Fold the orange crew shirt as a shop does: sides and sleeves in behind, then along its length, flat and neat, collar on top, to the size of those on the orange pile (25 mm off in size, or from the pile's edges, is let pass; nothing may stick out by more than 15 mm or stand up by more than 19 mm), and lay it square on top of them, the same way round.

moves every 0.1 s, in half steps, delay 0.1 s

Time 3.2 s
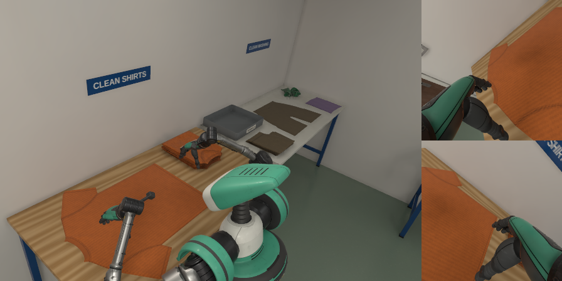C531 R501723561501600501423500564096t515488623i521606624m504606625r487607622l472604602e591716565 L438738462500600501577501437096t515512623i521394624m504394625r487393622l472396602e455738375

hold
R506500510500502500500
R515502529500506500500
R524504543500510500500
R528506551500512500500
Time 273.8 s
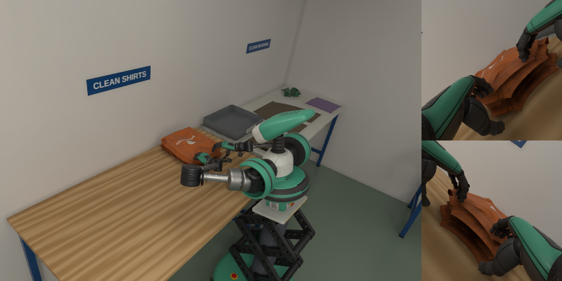C531 R548781670453587517418450528068t515505624i521588625m504588625r488589622l472590609e673749678 L522778640474587543544550426068t515495624i521412625m504411625r488411621l472409609e504720530

R508502500 L508500500
R510502501 L513502499m500502500
R510500501 L513500499
R515500500m500497499 L515500500
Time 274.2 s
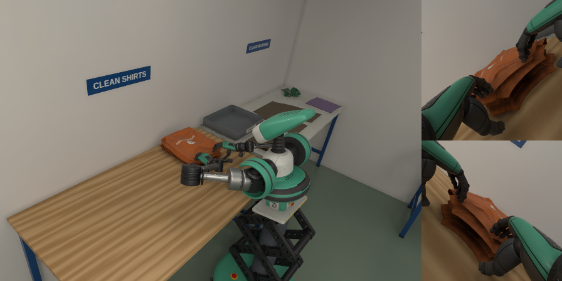C531 R549781670453587517418450528069t515505624i521588625m504590625r488589622l472590609e674748678 L524778640474587543544550426068t515495624i521412625m504411625r488411621l472409609e504720531

R516500500 L517500498
R516500500 L519500499
R516500500m500497500 L519502499
R516500500 L518502501
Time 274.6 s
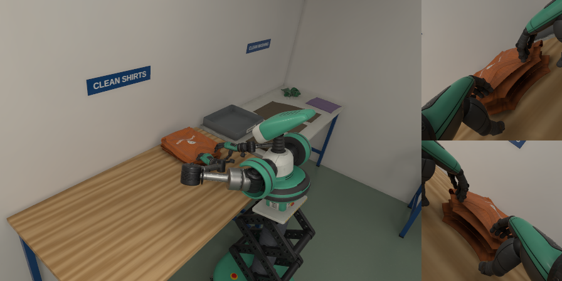C531 R552781669453587517418450528069t515505624i521588625m504589625r488589622l472590609e677746677 L527778640474587543544550426068t515495624i521412625m504412625r488411621l472409609e504720533

R514500502 L518500501
R514500502 L516500500
R513500499 L515500500
R513500499 L513500499m500502500e500498508
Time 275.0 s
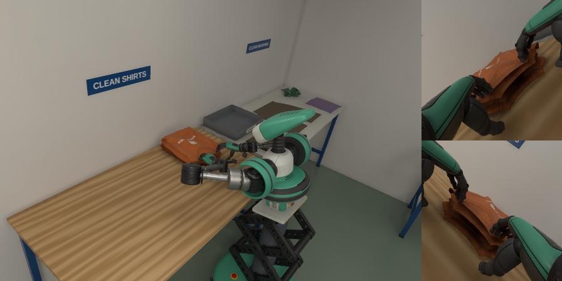C531 R555781670453587517418450528068t515505624i521588625m504589625r488589622l472590609e680743677 L530779640474587543544550426068t515495624i521412625m504411625r488411621l472409609e504721535

R510500501m499497501 L511500499e500496508
L508500500m500503500e500496506
Rm499496500
Rm500496500 L500500500
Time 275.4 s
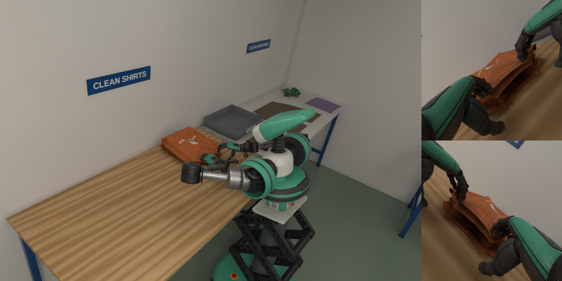C531 R557781670453587517418450528068t515505624i521588625m504589626r488589622l472590609e682742677 L532779640474587543544550426068t515495624i521412625m504411625r488411621l472409609e504721536

hold
hold
R500494500497500495500 L500494500497502497500m501502500
R499486502494498490500 L499486502491502494500
R498480501493498488500m500496499 L497480503490502491500
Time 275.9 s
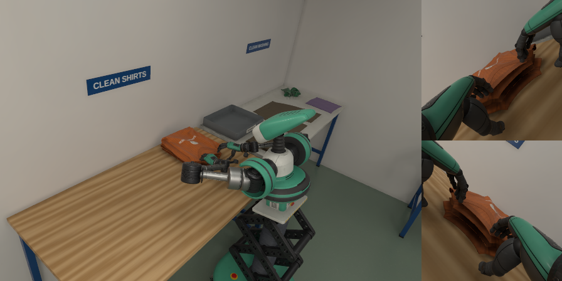C531 R557780670454587516418451529068t515505624i521588625m504588626r488589622l472590609e682741677 L532778640475587543544549425068t515495624i521412625m504412625r488411621l472409609e504720536

R495478503493498488500m500499499 L497478505488502491500
R493476502493496486500m500502500 L497476505488504491500m500499500
R493474502492494483500m500503500 L496474507487506488500
R489474501490494483500 L496476509485506486500
